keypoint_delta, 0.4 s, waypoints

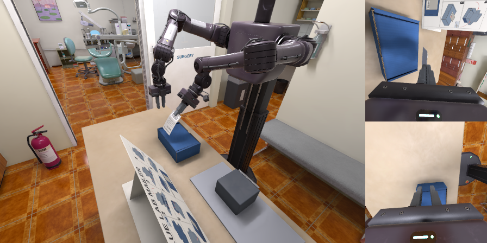R -112 454 811, 0 100 -1, 86 0 51, 20. L -19 436 701, -61 71 -37, -61 -71 -36, 0. Base. Camera 635, 1 57 82, 100 -2 0

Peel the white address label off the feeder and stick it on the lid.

R502500499498499500498500500 L501500499500500500500500500 B500500499
